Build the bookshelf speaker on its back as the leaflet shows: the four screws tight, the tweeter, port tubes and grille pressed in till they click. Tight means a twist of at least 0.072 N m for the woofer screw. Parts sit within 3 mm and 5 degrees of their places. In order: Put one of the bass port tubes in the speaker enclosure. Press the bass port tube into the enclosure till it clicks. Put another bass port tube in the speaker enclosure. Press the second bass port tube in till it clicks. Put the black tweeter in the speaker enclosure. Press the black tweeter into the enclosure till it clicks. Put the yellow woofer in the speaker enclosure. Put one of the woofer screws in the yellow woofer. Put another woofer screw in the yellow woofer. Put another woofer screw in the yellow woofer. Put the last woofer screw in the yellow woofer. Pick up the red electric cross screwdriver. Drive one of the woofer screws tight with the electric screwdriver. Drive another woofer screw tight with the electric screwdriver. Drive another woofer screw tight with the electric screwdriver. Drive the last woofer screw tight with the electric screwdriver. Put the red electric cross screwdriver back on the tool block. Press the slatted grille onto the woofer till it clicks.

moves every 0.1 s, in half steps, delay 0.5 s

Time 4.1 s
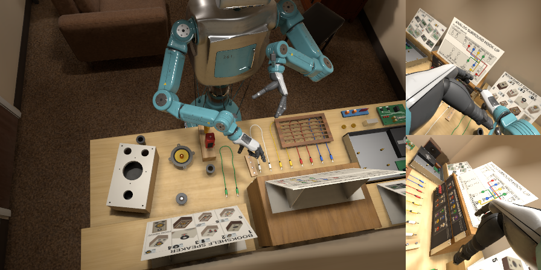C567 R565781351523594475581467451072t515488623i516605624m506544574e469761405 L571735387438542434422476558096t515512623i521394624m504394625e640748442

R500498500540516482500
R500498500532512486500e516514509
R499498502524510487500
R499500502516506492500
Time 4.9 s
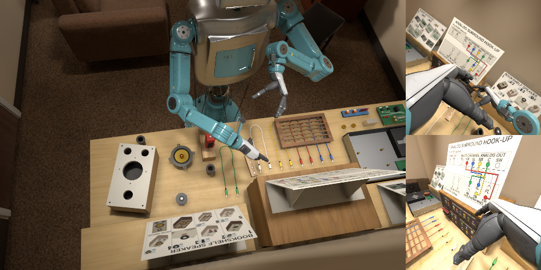C567 R571778355556577532553496416072t515488623i516605624m506544574e484770408 L571735387438542434422476558096t515512623i521394624m504394625e640748442

hold
hold
B500495498
B500483491
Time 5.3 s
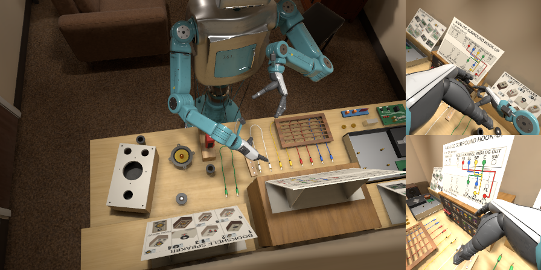C567 R571778356558573535551500414072t515488623i516605624m506544574e485771408 L571735387438542434422476558096t515512623i521394624m504394625e640748442

B501468483
B501455477
B501447473
B500446472
B500450475
B500460480
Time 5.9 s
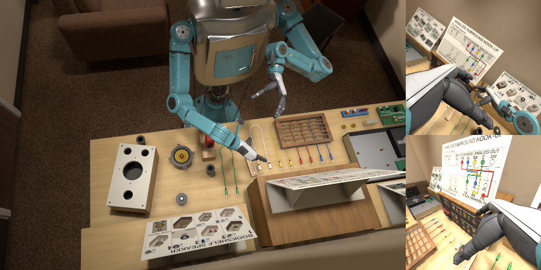C567 R568778355558574534550500414072t515488623i516605624m506544574e481771408 L569735386437542434423476559096t515512623i521394624m504394625e637748441

B501474486
B501489494
hold
hold
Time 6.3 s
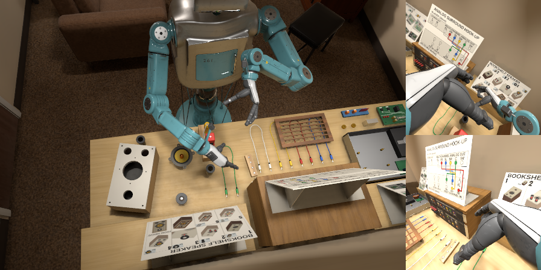C567 R534778347561573530543500410072t515488623i516605624m506544574e453771407 L538735378433542439427476564096t515512623i521394624m504394625e612748427

hold
hold
hold
hold
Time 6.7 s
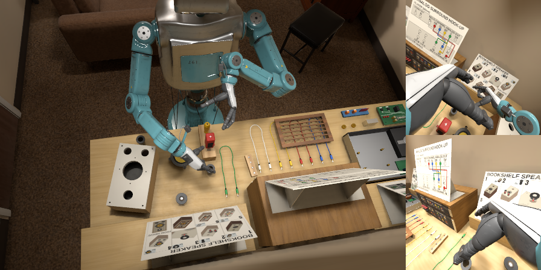C567 R515778343563573527539500408072t515488623i516605624m506544574e438771408 L520735374430543442430476567096t515512623i521394624m504394625e596748421

hold
hold
hold
R502518501t500505501i500490501
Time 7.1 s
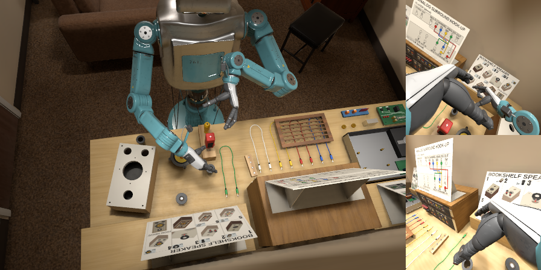C567 R516778344562573527540500408072t515488623i516605624m506544574e438771408 L521735375430542442430476567096t515512623i521394624m504394625e597748421

R500538503t500511501i500484501
R501564506t500511501i500484501
R501582506t500513500i500494500
R501598508t500502500i500497500
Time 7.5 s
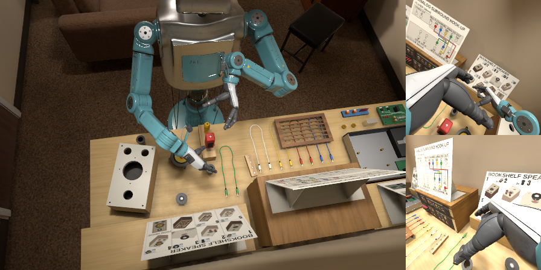C567 R516778344562573527540500408072t515488623i516605624m506544574e438771408 L521735375430542442430476567096t515512623i521394624m504394625e597748421

R501604508t500512501i500486500m500500498
R503604510t500503500i500498500m500499500
R503602510t500508500i500493500
R501598508t500500499i500506500m500500501
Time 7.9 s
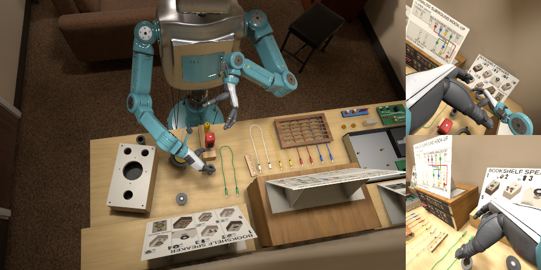C567 R517787344562573527540500408053t515498624i516589625m506544574e438776411 L521735375430542442430476567096t515512623i521394624m504394625e597748421

R501590506
R501568506
R500546503500500500500t500499500
R500522500
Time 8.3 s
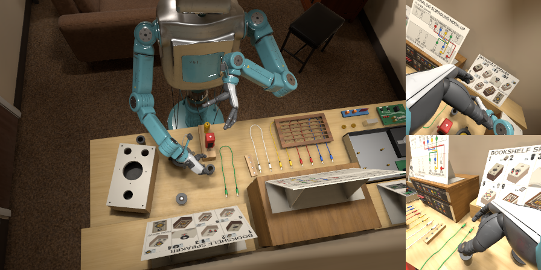C567 R517808346562573527540500408041t515507625i516582625m506544574e440783417 L521735375430542442430476567096t515512623i521394624m504394625e597748421

hold
R500500500
hold
hold
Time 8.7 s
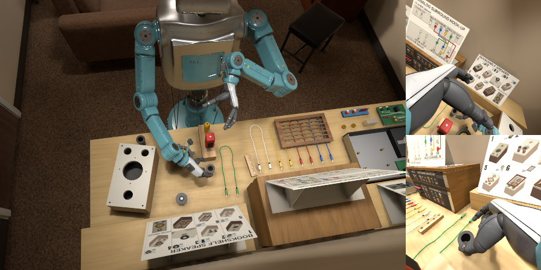C567 R517825347562573527540500408043t515507624i515586625m506544574e443786419 L521735375430542442430476567096t515512623i521394624m504394625e597748421

hold
hold
R506518502
R512534504
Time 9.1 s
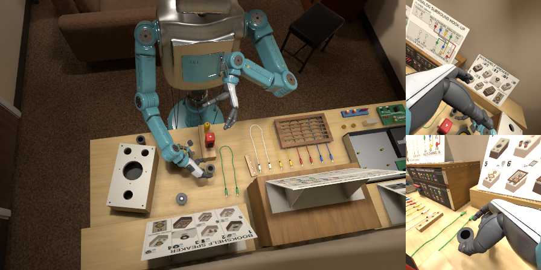C567 R517827347562573527540500408043t515507624i515587625m506544574e444786420 L521735375430542442430476567096t515512623i521394624m504394625e597748421

R515536506
R515528506
R509516504
hold
hold
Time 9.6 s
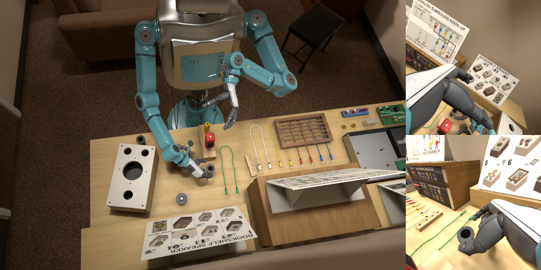C567 R518829348562573527540500408043t515507624i515587625m506544574e444786420 L521735375430542442430476567096t515512623i521394624m504394625e597748421

Rt500503500i500497500
Rt500506500i500495500
hold
Rt500505500i500495500
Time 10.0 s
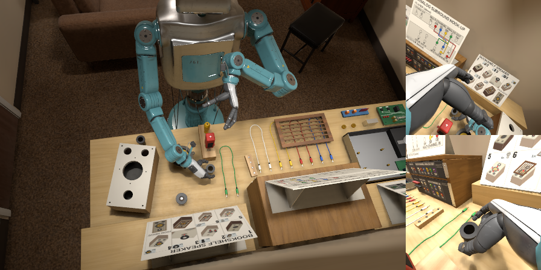C567 R520834349562573527540500408043t515507624i515586625m506544574e448787420 L521735375430542442430476567096t515512623i521394624m504394625e597748421

Rt500504500i500495500
Ri500495500
Rt500503500i500495500
Rt500504500i500495500
Ri500495500
Rt500499500i499500500
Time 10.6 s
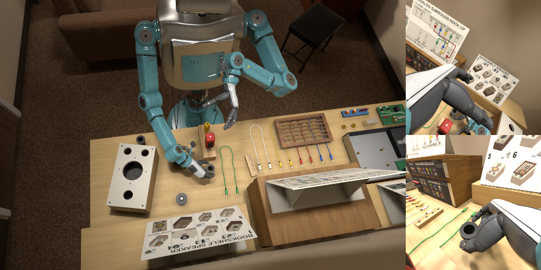C567 R520834349562573527540500408034t515513624i516581625m506544574e448787420 L521735375430542442430476567096t515512623i521394624m504394625e597748421

Rt500506499i500493499m500500499
Rt501514498i501486497m500500497
Rt501520496i502480495
Ri502482496m500500497
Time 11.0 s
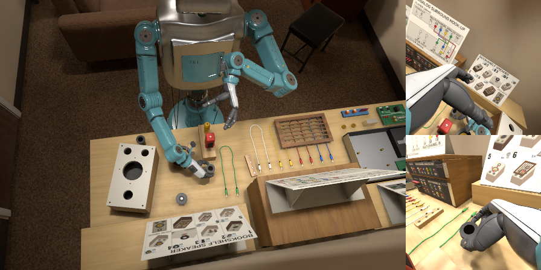C567 R520834349562573527540500408028t515516624i516576625m506544574e448787420 L521735375430542442430476567096t515512623i521394624m504394625e597748421

Rt501521496i502481495m500500497
Rm500500497
Rm500500497
Rt502520496m500500497
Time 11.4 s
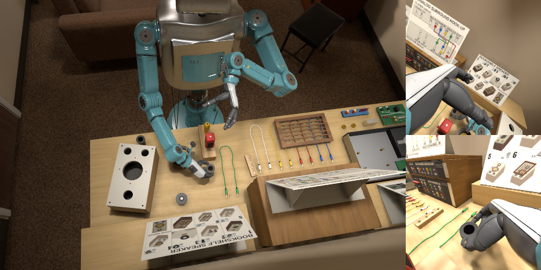C567 R520834349562573527540500408026t515517624i515573625m506544573e448787420 L521735375430542442430476567096t515512623i521394624m504394625e597748421

R500490500
R500474500i503481496m500500497
R486454502
R464438506501502498500m500500497
R440428509501504498500
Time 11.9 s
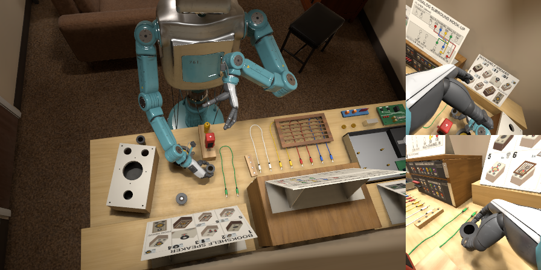C567 R520834349562573527540500408025t515518624i514573625m506544568e448787420 L521735375430542442430476567096t515512623i521394624m504394625e597748421

R429420511500506500500
R425420513500504500500m500501499
R424418514501504498500
R424418514501504498500
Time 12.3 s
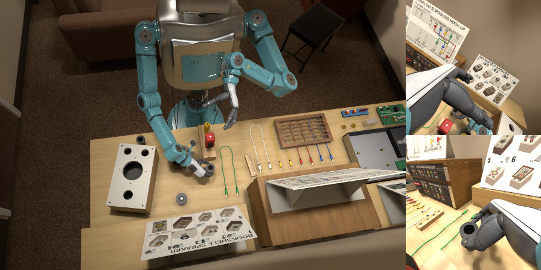C567 R520829349562573527540500408025t515518624i515573625m506544565e445787420 L521735375430542442430476567096t515512623i521394624m504394625e597748421

R422418513500506500500e429474511
R417422512500506500500
R412430513501506498500
R406442514501506498500
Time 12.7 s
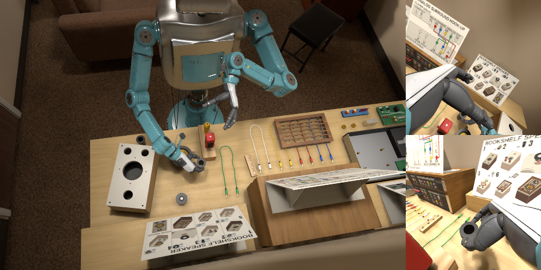C567 R504811351564573524536500407025t515518624i515573625m506544563e427786424 L521735375430542442430476567096t515512623i521394624m504394625e597748421

R400454517501506498500
R394470518502506501500
R391484518500506500500
R388494519500508500500
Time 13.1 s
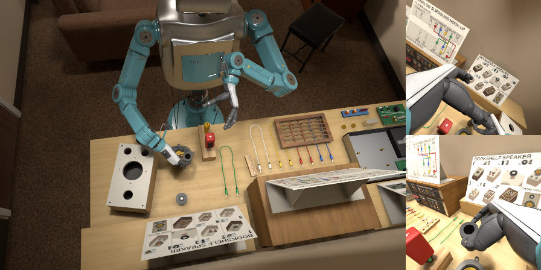C567 R490796354564573521532500405026t515518624i515573625m506545563e416782426 L521735375430542442430476567096t515512623i521394624m504394625e597748421

R388500519501508498500
R388500519500508500500
R388502519502508501500
R391502518502508501500
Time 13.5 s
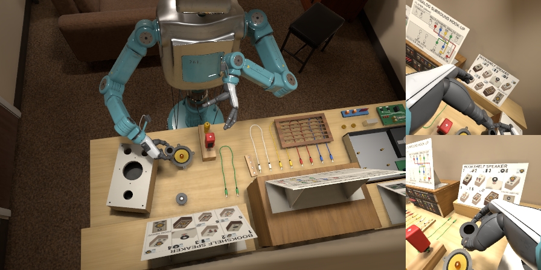C567 R466786357566573518527500404026t515518624i515573625m506545563e398776436 L521735375430542442430476567096t515512623i521394624m504394625e597748421

R397502517500508500500
R414500515500506500500
R436500511502504501500
R461500507
